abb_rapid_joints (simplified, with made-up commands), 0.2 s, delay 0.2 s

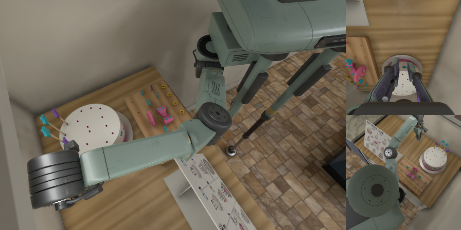R joints -77 108 71 57 71 113 77, 659 395 1069, 9 -19 -98, 92 39 1, 20. Torso joints 610. Base. Camera 473 509 1591, -8 -46 -88, -99 16 1
MoveAbsJ [-76.9,108.2,70.8,57.1,71.3,113.0,77.1], v10, fine, tool0;
g_MoveTo 20.0;
Set_torso [609.5];
Set_base [0.0,0.0,0.0];

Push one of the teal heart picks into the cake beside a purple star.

MoveAbsJ [-92.8,109.0,69.2,77.3,62.7,110.2,71.4], v500, fine, tool0;
g_MoveTo 23.0;
